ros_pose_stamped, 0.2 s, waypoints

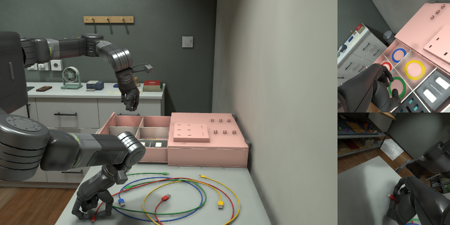R 361 -150 801, 2 0 -100, -99 -16 -2, 9, tips 18 30 106, 20 64 108, 7 45 62, -10 43 56, -22 42 50. L 399 295 965, -5 -25 -97, -18 -95 26, 11, tips 17 -29 106, 17 -66 108, 6 -43 74, -10 -40 66, -22 -39 59. Base. Camera 590 -814 1324, -4 95 -31, 100 4 0
right_pose: {position: {x: 0.3609, y: -0.1497, z: 0.8007}, orientation: {x: -0.763, y: 0.647, z: -0.008, w: 0.007}}
right_gripper: {position: 0.0091}
right_thumb: {thumb_x: 0.0179, thumb_y: 0.0300, thumb_z: 0.1059}
right_index: {index_x: 0.0196, index_y: 0.0638, index_z: 0.1080}
right_middle: {middle_x: 0.0066, middle_y: 0.0446, middle_z: 0.0624}
right_ring: {ring_x: -0.0098, ring_y: 0.0428, ring_z: 0.0559}
right_little: {little_x: -0.0219, little_y: 0.0419, little_z: 0.0504}
left_pose: {position: {x: 0.3994, y: 0.2950, z: 0.9649}, orientation: {x: 0.988, y: -0.090, z: -0.013, w: 0.128}}
left_gripper: {position: 0.0111}
left_thumb: {thumb_x: 0.0174, thumb_y: -0.0285, thumb_z: 0.1064}
left_index: {index_x: 0.0173, index_y: -0.0660, index_z: 0.1078}
left_middle: {middle_x: 0.0062, middle_y: -0.0433, middle_z: 0.0742}
left_ring: {ring_x: -0.0097, ring_y: -0.0403, ring_z: 0.0664}
left_little: {little_x: -0.0215, little_y: -0.0392, little_z: 0.0590}
base: {forward: 0.0000, left: 0.0000, turn_left: 0.000}

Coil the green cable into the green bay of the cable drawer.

right_pose: {position: {x: 0.3623, y: -0.1487, z: 0.8329}, orientation: {x: -0.761, y: 0.646, z: -0.034, w: 0.042}}
right_gripper: {position: 0.0090}
right_thumb: {thumb_x: 0.0179, thumb_y: 0.0304, thumb_z: 0.1059}
right_index: {index_x: 0.0186, index_y: 0.0636, index_z: 0.1078}
right_middle: {middle_x: 0.0066, middle_y: 0.0436, middle_z: 0.0684}
right_ring: {ring_x: -0.0098, ring_y: 0.0398, ring_z: 0.0589}
right_little: {little_x: -0.0209, little_y: 0.0389, little_z: 0.0534}
left_pose: {position: {x: 0.3992, y: 0.2950, z: 0.9651}, orientation: {x: 0.988, y: -0.091, z: -0.013, w: 0.128}}
left_thumb: {thumb_x: 0.0172, thumb_y: -0.0291, thumb_z: 0.1055}
left_index: {index_x: 0.0170, index_y: -0.0661, index_z: 0.1078}
left_middle: {middle_x: 0.0061, middle_y: -0.0432, middle_z: 0.0736}
left_ring: {ring_x: -0.0098, ring_y: -0.0406, ring_z: 0.0657}
left_little: {little_x: -0.0214, little_y: -0.0392, little_z: 0.0585}
